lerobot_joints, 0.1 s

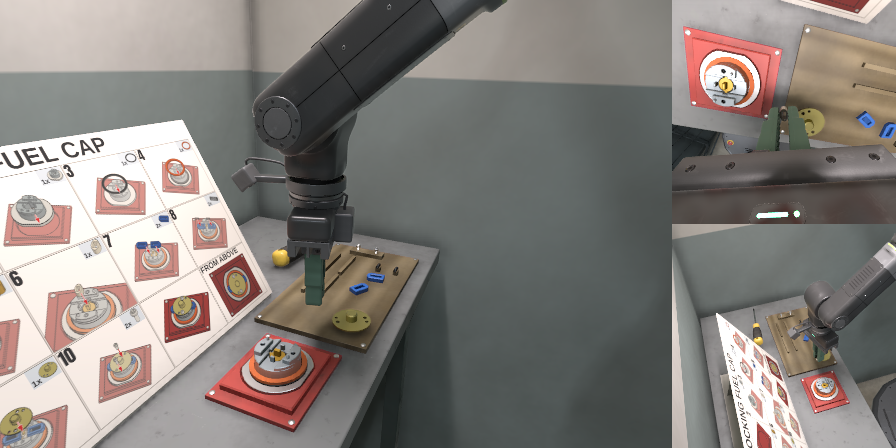R joints -15 45 84 0 50 -12, 578 69 70, 1 0 -100, 46 -89 1, 9. Torso joints 469. Base. Camera 295 455 344, 51 -78 -35, -83 -56 2
{"j1.pos": -14.9, "j2.pos": 45.0, "j3.pos": 84.3, "j4.pos": -0.4, "j5.pos": 50.3, "j6.pos": -12.3, "grip.pos": 8, "t1.pos": 468.7, "forward.pos": 0.0, "left.pos": 0.0, "turn_left.pos": 0.0}

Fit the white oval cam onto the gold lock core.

{"j1.pos": -19.7, "j2.pos": 45.7, "j3.pos": 83.4, "j4.pos": 0.1, "j5.pos": 50.6, "j6.pos": 1.7, "grip.pos": 8, "t1.pos": 468.6, "forward.pos": 0.0, "left.pos": 0.0, "turn_left.pos": 0.0}
